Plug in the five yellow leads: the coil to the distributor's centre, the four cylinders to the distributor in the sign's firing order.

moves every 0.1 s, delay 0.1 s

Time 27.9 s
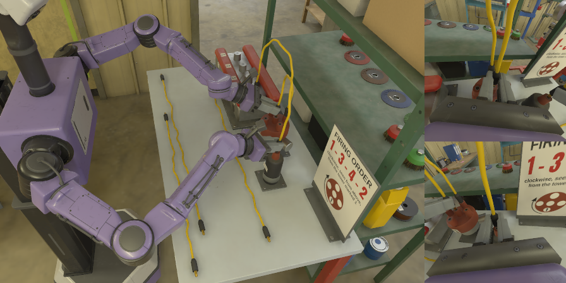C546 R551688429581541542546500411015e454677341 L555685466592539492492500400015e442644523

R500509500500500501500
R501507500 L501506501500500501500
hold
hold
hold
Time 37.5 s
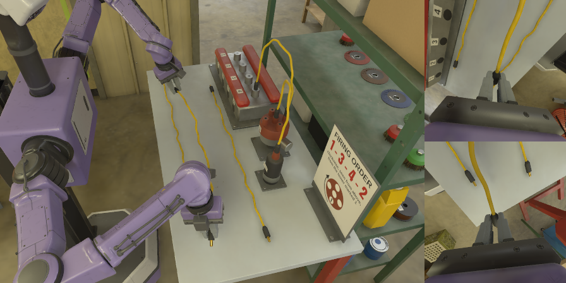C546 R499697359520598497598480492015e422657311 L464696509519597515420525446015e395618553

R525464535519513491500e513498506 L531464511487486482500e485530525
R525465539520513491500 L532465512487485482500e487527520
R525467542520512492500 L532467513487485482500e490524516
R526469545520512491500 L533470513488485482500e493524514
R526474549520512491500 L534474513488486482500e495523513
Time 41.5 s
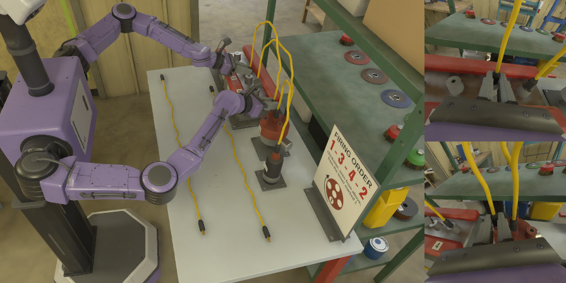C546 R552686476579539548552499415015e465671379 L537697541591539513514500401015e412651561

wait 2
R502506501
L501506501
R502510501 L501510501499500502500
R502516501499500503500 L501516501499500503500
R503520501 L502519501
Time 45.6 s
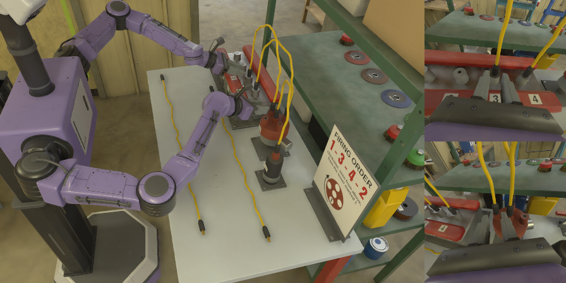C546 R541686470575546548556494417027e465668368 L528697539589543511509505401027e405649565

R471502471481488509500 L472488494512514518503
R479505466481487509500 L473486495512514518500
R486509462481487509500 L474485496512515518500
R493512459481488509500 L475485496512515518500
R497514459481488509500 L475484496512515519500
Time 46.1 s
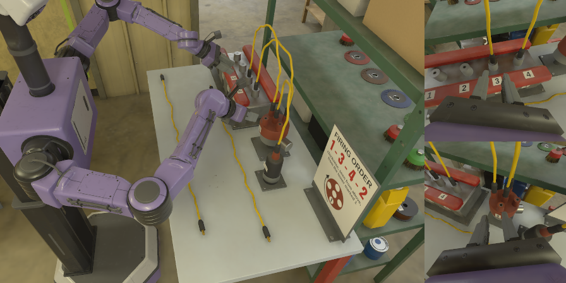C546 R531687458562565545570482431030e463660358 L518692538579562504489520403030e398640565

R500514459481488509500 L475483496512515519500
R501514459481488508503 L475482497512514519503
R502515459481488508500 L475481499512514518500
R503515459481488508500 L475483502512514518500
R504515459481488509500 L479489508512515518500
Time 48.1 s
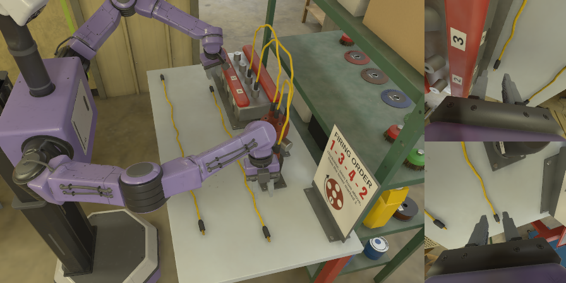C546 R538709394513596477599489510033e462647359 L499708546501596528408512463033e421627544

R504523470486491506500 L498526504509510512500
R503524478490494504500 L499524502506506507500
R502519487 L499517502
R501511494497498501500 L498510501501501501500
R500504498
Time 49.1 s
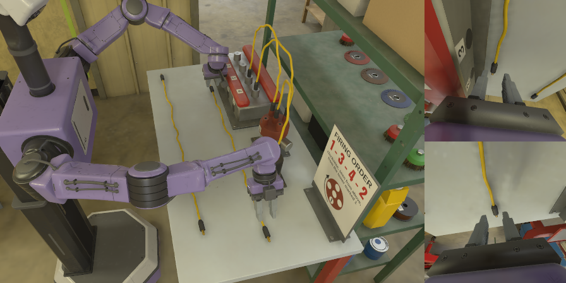C546 R540719382510591461597500524033e463650363 L498719547490591540403500476033e429632538

R501518491 L497518508
R502527487 L496526511500501500500
R502531486e502521494 L496530513
R502528487e502520495 L497527512
R502522489e501514497 L498522510
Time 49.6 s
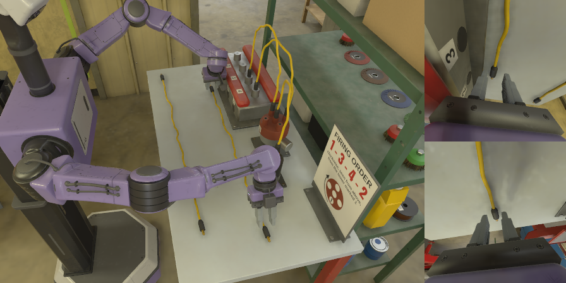C546 R540726379510591460597500524029e464654361 L497726550490591540403500476033e430635539

R501513493e500507498 L498513506
Re500504499
hold
R500501500500500500471 L499501500500500500467
R500500500 L500500500
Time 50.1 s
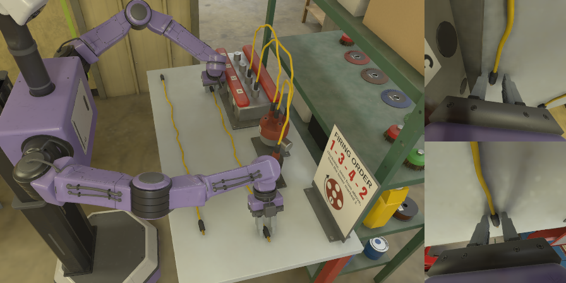C546 R541732376510591461597500524029e464658361 L497732553491591540403500477033e431638540

hold
hold
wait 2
R497487500502501499500 L499487500499498498500
R495473499505503498500 L497473499497496495500
R492456499510506496500 L495456499494492491500
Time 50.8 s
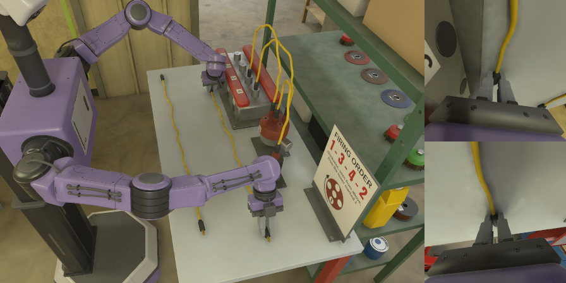C546 R541731376510591461597500523015e464658360 L497731553491591540403500476014e430638540

R489445499514509494500 L492445498492489487500e463468520
R488440501517511493500 L492440498490487484500
R488439502518512493500 L493439498489485482500
R489442503519512493500 L494442498489485482500
R491445504519512492500 L495446498489485482500
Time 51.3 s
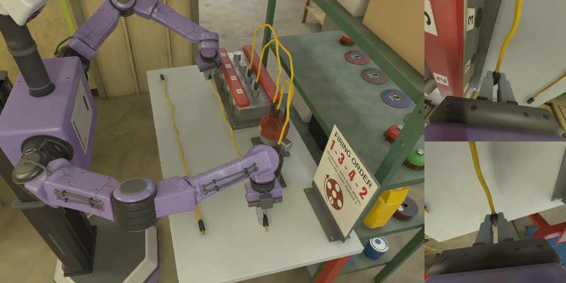C546 R537712376513596476599489512015e458648347 L495711552502595530408514463014e417627548

R491449506519512492500 L495450497489485482500
R492453509519513492500 L496453497489485482500
R492457511519513492500 L496457498489485482500
R492459515519512492500 L497459499489484482500
R493460517519512492500 L498461499489484482500
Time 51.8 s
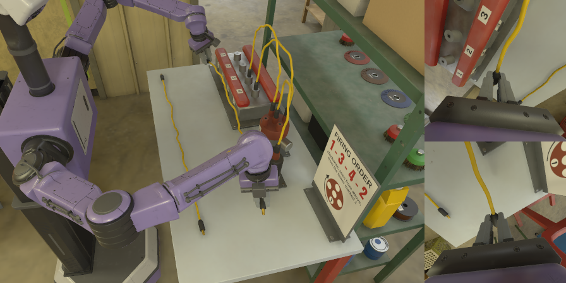C546 R534692379521598498597479491015e450643336 L493691551522596518423528442014e400624556

R493461520520512492500 L499462499489485481500
R493463522520512492500 L499464499489485481500e470519518
R493465524520512492500 L499466499489485481500e473528520
R493469527519512492500 L500470499489485482500e478536521
R493475530519512492500 L500475500489485482500e481540520
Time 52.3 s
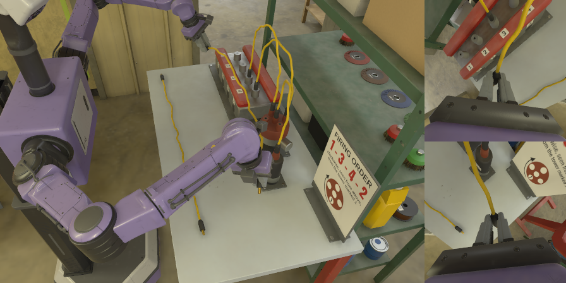C546 R531677386533592519591474469015e445644330 L492677551542590511446535424014e387629563

R494482533519512492500 L501482501488485481500e483541517
R494489537519512492500 L502490501488485481500e484543515
R497495541520512492500 L506498503489484481500e487541512
R502501545520512492500 L511506504489484481500e490533508
R510505551520512492500 L520513507489484481500
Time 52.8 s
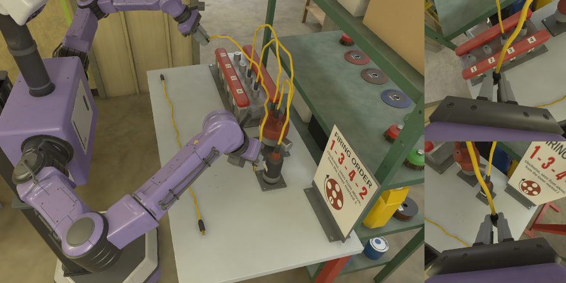C546 R528670400547582534581475448015e443647326 L493670551562578509471532410014e380645570

R518508557519511492500e519515516 L528519508489485481500
R522509564519511492500e525515524 L534523509490486482500
R525510568518511492500 L538525511490486483500
R526510571518511492500 L539526512490487483500
R527510572517510492500 L541526512490487483500
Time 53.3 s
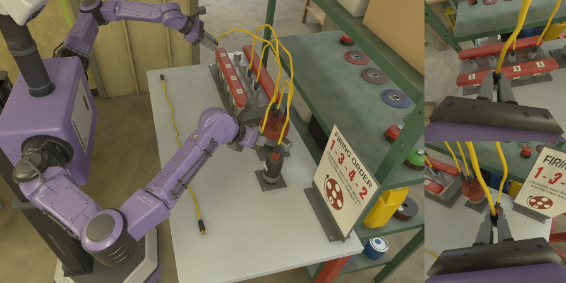C546 R534673421561566544570483430015e450652333 L503677554577563513498523403015e381650571

R529511570517511492500 L542526512490487483500
R532512566518511492500 L544525512490487483500
R535513557518511492500 L546523511491487483500
R538514546517510492500 L547521510491488484500
R535516533512508494500 L542520508493491488500
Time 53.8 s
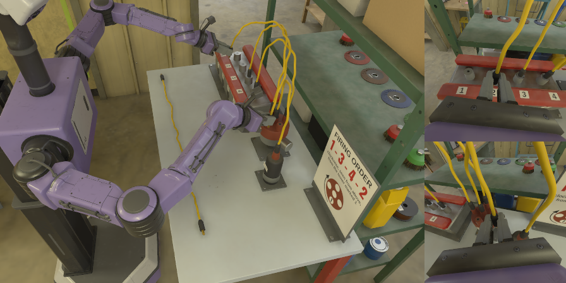C546 R546677448573549548557494418015e461658351 L520687560586547521520508402014e392648569

R530518522 L535519506496495493500
R520514513 L523514504
R511509506
hold
L501500500
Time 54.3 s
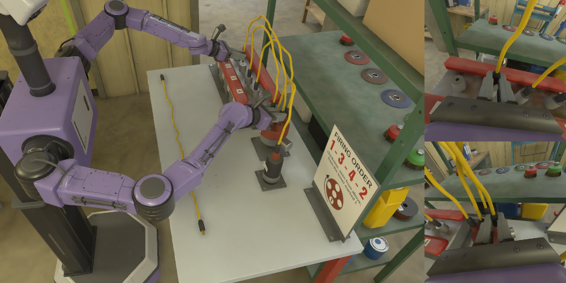C546 R557683458578540548552501414015e465664363 L532694562588539525528500404014e404650565

hold
hold
R500502500 L500503500
R500505500 L500506501
R500507500 L500508501
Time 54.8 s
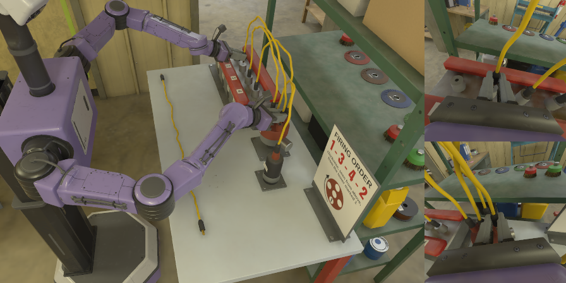C546 R557684458578540547551500414015e465664363 L533694562588539526528500404014e405650565

R500509500 L500509501
R500510500 L500510500
R500510500 L500510500
R501509500
L501507501500500501500
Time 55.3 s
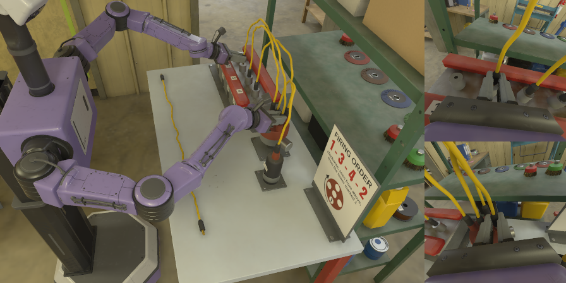C546 R557686457579540547551500414015e465666363 L532697562589539526528500404014e405651565

L501506501
hold
hold
R502511501499500502500e500506502 L502511501499500502500
R502517501498500503500 L502517501499500503500
R503520501 L502520501498500503500
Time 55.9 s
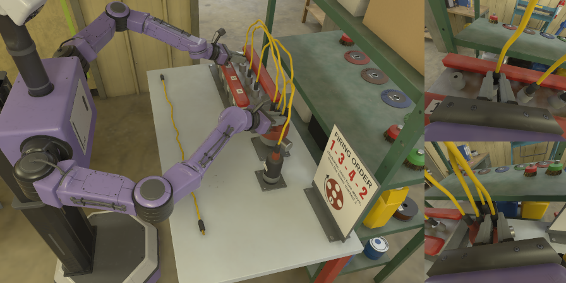C546 R557687457579539548551500414015e465667364 L532697562589538526528500404014e405652565

R503519501498500504500 L503519501498500504500
R503521501 L503521502
R504523502498500506500 L504523502498500506500
R504524502 L504524502
hold
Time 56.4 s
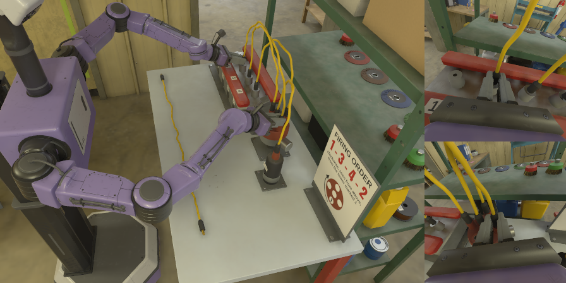C546 R557688457579539548552500414015e465668364 L532699563589538525528500404014e407653564

hold
hold
hold
R503513502498500504500 L503514501499500503500
R502507501499500502500 L502507501500500501500
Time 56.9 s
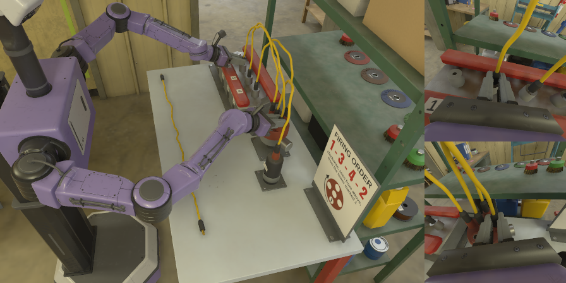C546 R557689457579540547552500414015e465668365 L532700563588539525528499404014e407653564

R502501501500500500500 L501502500501500500500
R501497501500500499500 L500498500501500499500
R501496500 L500497500
L500496500501500499500
hold
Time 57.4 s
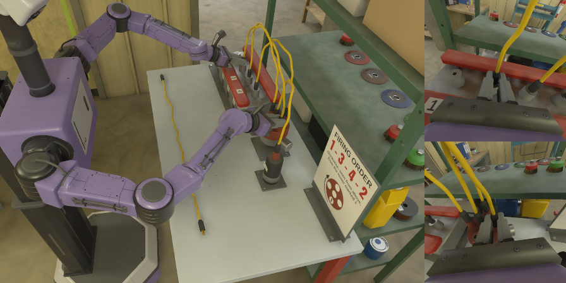C546 R557689457578540547552500414015e464668363 L532700563588539525528500404014e405653565

hold
hold
R500496500501500498512 L500496500501500499512
hold
hold
R500500500
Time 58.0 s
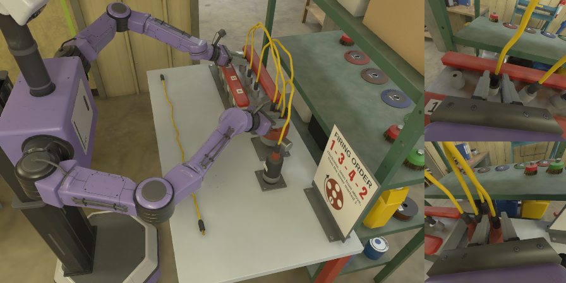C546 R557688457579539547552500414027e464668363 L533698563589538526528500404026e405652565

R495499496500500500500 L493501498
R484497489 L482498495
R474496483497498501500 L471495492502502503500
R468498479492495503500 L465493490504506508500
R467501477486491506500 L463494488507510513500
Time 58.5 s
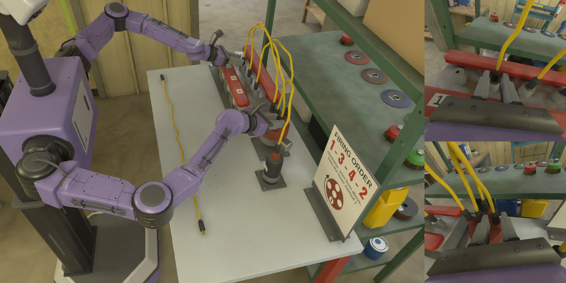C546 R553688455579539548552499415027e463667359 L529698562589539526528501404026e402652566

R468505477483489507500 L464496488509513516500
R470509477481488509503 L465498489510515518503
R470511476481488509500 L465499489510515519500
R471511475481487509500 L465500491510516519500
R471512475481487508500 L464502493510516519500
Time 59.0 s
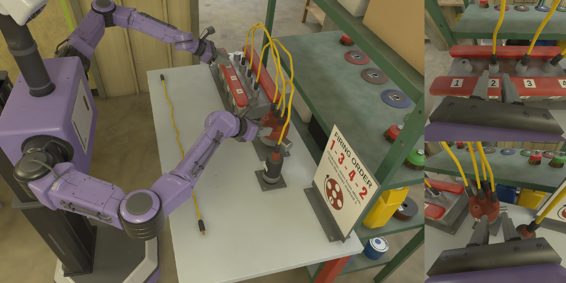C546 R541689446569555547563487423030e460659348 L515696557583553518511516402029e390650569

R472513474481487508500 L463505496510516519500
R472513475481487508500 L462507499511516519500
R473513474481488509500 L462509501511516519500
R473514474480488509500 L462509502511515519500
R474514473480488509503e494492492 L462509503510515519503
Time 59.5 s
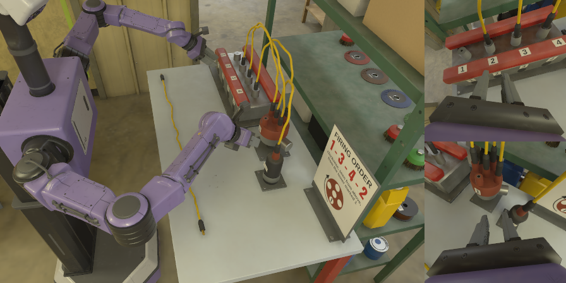C546 R530694436555573541576477440030e456653342 L500698556570570511485529406029e381652571

R474514473481488508500e494491493 L462510504510515520500
R474514472481488508500e494491493 L463510505510515520500
R474513472481488508500 L463510505511515520500
R474513472481488508500 L462509506511515519500
R474513472481488508500 L462510506511515519500
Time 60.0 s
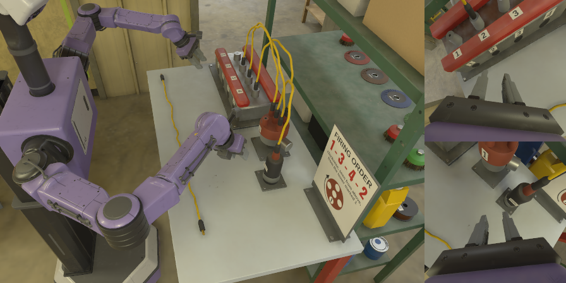C546 R520700425541587528587472460033e454649339 L486701557553584509459535416032e375657572

R474513472481488508500 L462510507511515519500
R474513472480488509500 L462509507511515519500
R475513471480488509500 L462509508511515520500
R475512471481488508500 L462509508510515520500
R474512471481488508500 L462509509511515520500
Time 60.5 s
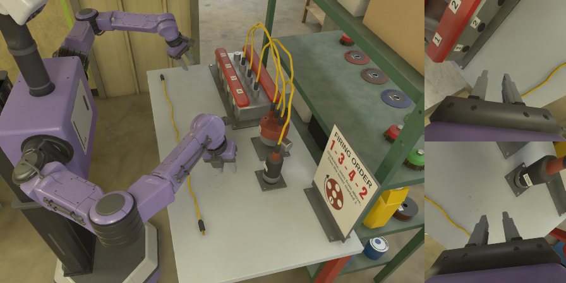C546 R510705414528596510595474482033e452645338 L471705560533593514435533432032e372662572

R475511471481488508500 L462509509511515519500
R475511471481488508500 L462509509511514519500
R475512472481488508500 L463510509511514519500
R476512472481488508500 L463510509511514519500
R477512471480488508500 L464512510511515520500
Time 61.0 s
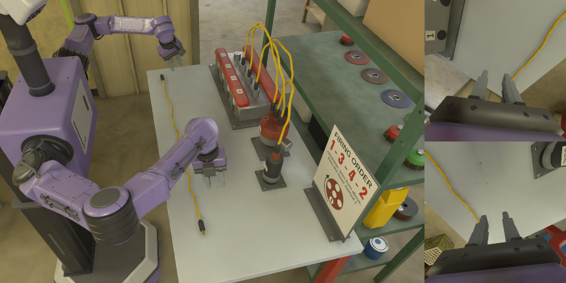C546 R501709403518598489598482504033e450640337 L457708563513597523416523450032e370666572

R477513471480488508500 L465513510511515520500
R478514471480488508500 L467516511511515520500
R480515473483490507500 L472519510509512517500
R485518476488493505500 L479522510507509512500
R490516481493496503500 L487520507504505507500
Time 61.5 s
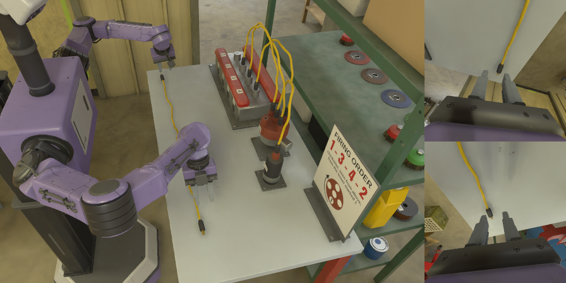C546 R492715392512593466597496523033e450636339 L444714567494593536405505470032e367669571

R495511488496498502500 L493514504502503504500
L497507502
hold
hold
hold
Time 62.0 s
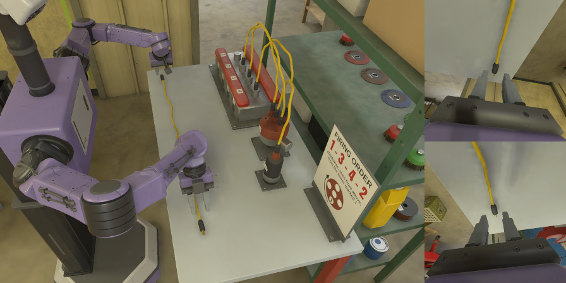C546 R490719387511591461596500527033e450636339 L441719568490591539403500475032e366670571

hold
R500510496500500500496 L499509504500499500496
R500520492 L498518508
R500529488501501500500 L496527512
R501531486 L496530513
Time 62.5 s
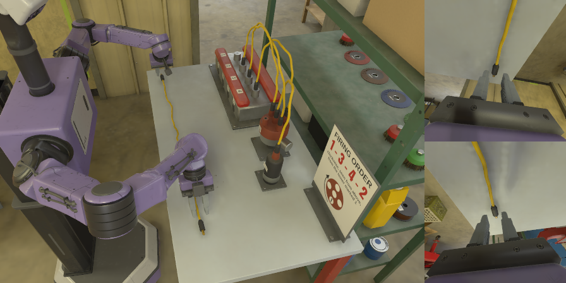C546 R490722386511591460596500527029e450637339 L440722570489591539403500475028e365671571

R502528487e501517493 L496527512e494505498
R501522490e501514495 L497522509
R501514494 L498514506
hold
hold
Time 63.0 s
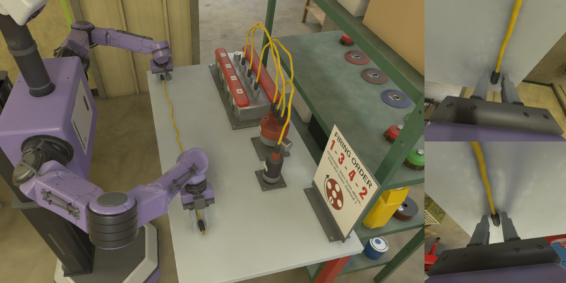C546 R490731382510592461597500526029e450643336 L439731574489591539403500475028e363673570

R500501499500500500471 L500501500500499499471
R500500500
hold
hold
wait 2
R502487500502501499500 L502486501499499498500
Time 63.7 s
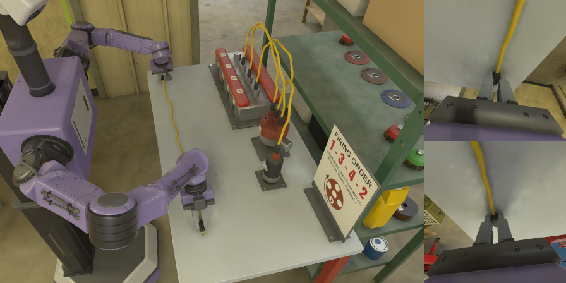C546 R490732381510592461597500526015e450643336 L439732574490591539404500474015e363673570

R504472501504503498500 L504471501498497496500
R507454502509506496500 L507454501496493491500
R508443504513509494500 L509442501493489487500
R510437505516511493500 L511437501492486483500
R511436506518512493500 L513436502491484482500
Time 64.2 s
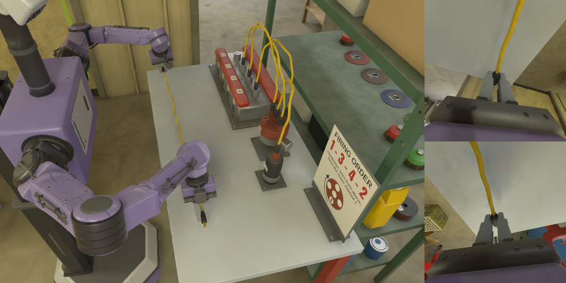C546 R492718382512595470598493519015e446640332 L442718574496594534406509466015e361675569

R513439508519512493500 L516439502491484481500
R515442509519512492500 L519442503490484481500
R516446511519512492500 L521446502490484481500
R516450512519512492500 L522450502490484481500
R517454515519512492500 L523454502491484481500e508490503
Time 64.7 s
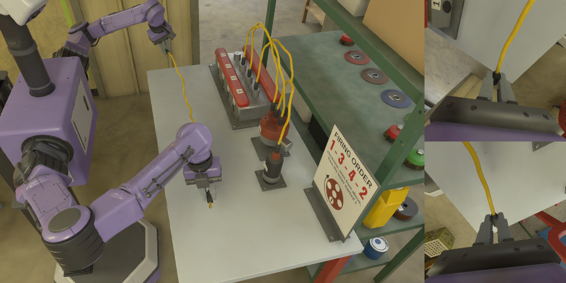C546 R498695386519598492598481500015e437638324 L448695575514596523420525445015e363674570

R517457517519512492500 L525456503491484481500e507487503
R518458520519512493500 L527458503491484480500e506485503
R519459522519512492500 L528459502490484480500e507485502
R519460525519512492500e504501502 L530461502490484480500e507485503
R519462527519512492500 L531462502490485480500e506485502
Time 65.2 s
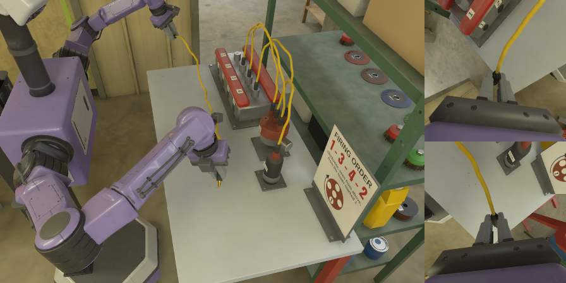C546 R505678393529595512594474478015e435638323 L458678576535592517443535426015e366669571

R519467529519512492500 L532467502490485480500e506486502
R520471531519512492500 L533472502490484480500
R520479535519512492500 L534479501491484480500
R520485538520512492500 L535486501491484480500
R520494541520512492500 L537495502491484480500
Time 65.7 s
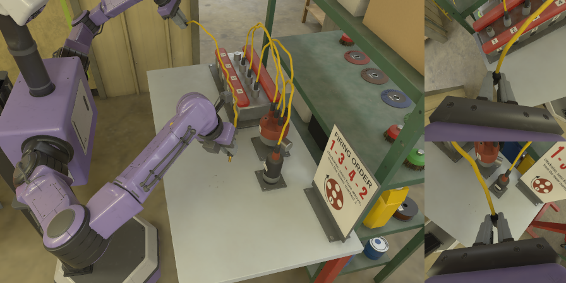C546 R512667405542586529586473456015e438638325 L471666577555582515470536412015e368664572

R522500543520512492500 L539504502490484480500
R523507547519512492500 L543515502490485480500
R525511551519512491500 L547523503490485480500
R525515558519511491500 L551530503491485480500
R525517564519511491500 L553534503491484481500
